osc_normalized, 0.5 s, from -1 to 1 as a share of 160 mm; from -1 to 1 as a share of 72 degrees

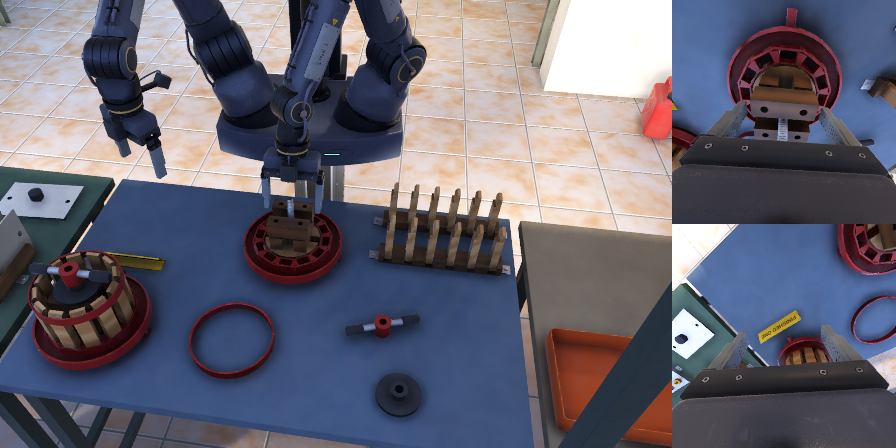R 393 -310 247, -1 0 -100, 56 83 0, 100. L 377 -15 129, 20 -2 -98, 10 100 0, 100. Base. Camera 1242 119 931, -71 -3 -70, -5 100 0

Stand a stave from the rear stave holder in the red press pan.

[-0.002, 0.000, 0.001, 0.000, 0.000, 0.000, -0.83, 0.040, 0.254, 0.414, 0.005, 0.032, 0.000, -0.10, 0.000, 0.000, 0.000]
